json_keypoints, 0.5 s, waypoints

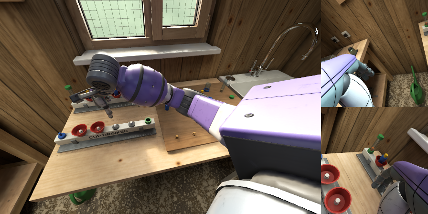R 540 -122 142, 1 0 -100, 100 2 1, 69, tips 15 5 125, 24 89 125, 7 89 125, -10 40 65. L 400 361 341, 0 0 -100, -100 0 0, 96, tips 15 12 123, 21 -106 124, 4 -106 125, -13 -107 122. Base. Head -44 44. Camera 146 -57 475, 52 -50 -70, -69 -72 0
{"right": {"points": [539.7, -121.4, 261.8, 495.7, -122.5, 141.6, 585.0, -120.7, 142.1], "thumb": [15.3, 4.8, 124.7], "index": [24.1, 89.0, 125.3], "middle": [6.6, 89.4, 125.3], "ring": [-10.1, 40.4, 65.1]}, "left": {"points": [399.7, 361.0, 460.6, 341.6, 360.7, 340.7, 457.6, 360.7, 340.5], "thumb": [15.1, 12.0, 123.1], "index": [21.1, -105.7, 124.2], "middle": [4.0, -106.2, 125.3], "ring": [-12.5, -106.9, 121.5]}, "base": [0.0, 0.0, 0.000], "head": [-0.765, 0.769]}

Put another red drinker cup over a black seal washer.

{"right": {"points": [544.7, -310.8, 314.3, 499.9, -315.7, 194.5, 588.8, -306.2, 194.2], "thumb": [15.3, 5.1, 124.7], "index": [24.1, 88.7, 125.3], "middle": [6.5, 89.2, 125.3], "ring": [-10.0, 40.3, 65.4]}, "left": {"points": [399.8, 360.9, 460.4, 341.6, 360.6, 340.4, 457.6, 360.7, 340.3]}, "base": [0.1, 0.1, 0.000]}
